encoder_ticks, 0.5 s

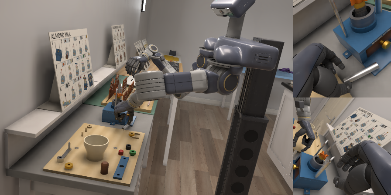R joints 58 48 -28 84 98 -103 -58, 471 -283 216, 22 48 -85, 31 79 53, 20, tips 15 30 124, 21 64 125, 4 64 125, -12 65 122, -28 67 109. L joints 32 84 -112 108 40 -46 88, 451 3 47, -7 -25 -96, -96 28 0, 17, tips 15 -24 124, 15 -70 126, 6 -44 74, -10 -40 66, -21 -39 59. Torso joints 590. Base. Camera 272 1210 549, 7 -95 -29, -99 -11 13
2705,2590,1734,3005,3160,881,1386,20,15,30,124,21,64,125,4,64,125,-12,65,122,-28,67,109,2415,3006,772,3275,2500,1522,3049,17,15,-24,124,15,-70,126,6,-44,74,-10,-40,66,-21,-39,59,590,0,0,2048

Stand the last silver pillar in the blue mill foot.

2705,2590,1734,3005,3159,882,1386,20,15,29,124,21,64,125,4,65,125,-12,65,122,-28,67,109,2414,2980,759,3260,2473,1524,3051,16,15,-25,124,15,-70,126,6,-44,75,-10,-40,67,-21,-39,59,590,0,0,2048
